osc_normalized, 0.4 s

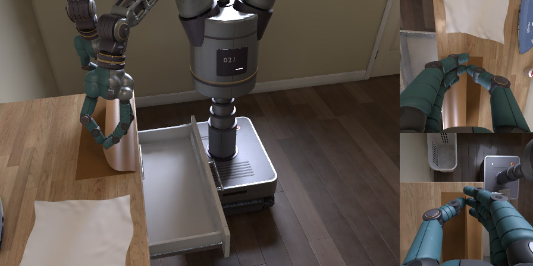R 260 -578 1062, -40 6 -92, 1 100 6, 0, tips 0 -16 233, 37 4 234, 0 11 236, -37 20 234. L 696 -575 1059, 28 -23 -93, 0 -97 24, 0, tips 0 16 232, 37 -4 234, 0 -10 236, -37 -35 234. Camera 1678 -430 1831, -76 13 -63, 19 98 -2

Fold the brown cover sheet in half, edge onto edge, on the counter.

[0.004, -0.181, -0.269, -0.012, 0.004, -0.002, 1.00, 0.000, 0.000, 0.000, 0.000, 0.000, 0.000, 0.000, 0.000, 0.000, 0.000, 0.000, 0.000, 0.001, -0.175, -0.280, -0.097, -0.007, -0.008, 1.00, 0.000, 0.000, 0.000, 0.000, 0.000, 0.000, 0.000, 0.000, 0.000, 0.000, 0.000, 0.000]
